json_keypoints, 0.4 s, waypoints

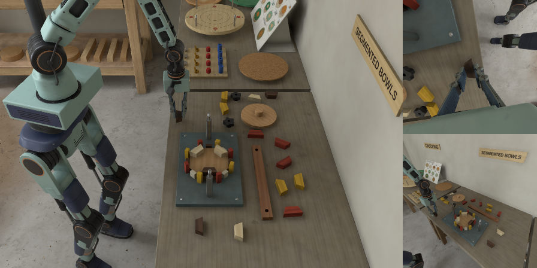R 375 222 52, 1 1 -100, -94 -33 -1, 23. Base. Camera 802 -863 1042, -21 69 -69, 96 29 0
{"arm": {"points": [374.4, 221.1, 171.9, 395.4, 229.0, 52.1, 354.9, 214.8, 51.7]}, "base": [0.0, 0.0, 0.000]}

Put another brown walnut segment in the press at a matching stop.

{"arm": {"points": [404.0, 170.2, 223.7, 420.3, 176.3, 103.9, 389.9, 165.9, 103.5]}}
